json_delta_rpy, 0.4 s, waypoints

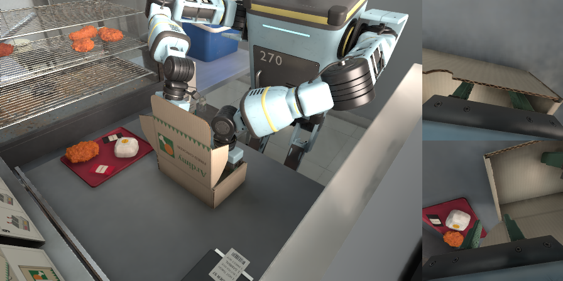R 553 -144 125, 34 -2 -94, 0 100 -2, 49. L 485 45 15, 1 0 -100, 0 100 0, 68. Base. Camera 980 408 630, -60 -51 -61, -66 75 3

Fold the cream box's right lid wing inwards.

{"right": {"position": {"x": 30.5, "y": -89.1, "z": 59.3}, "rotation": {"roll": -2.5, "pitch": 12.2, "yaw": -1.7}}, "left": {"position": {"x": -0.9, "y": 0.6, "z": -15.9}, "rotation": {"roll": -0.1, "pitch": 0.0, "yaw": 0.0}}, "base": {"forward": -0.2, "left": -0.1, "turn_left": 0.0}}
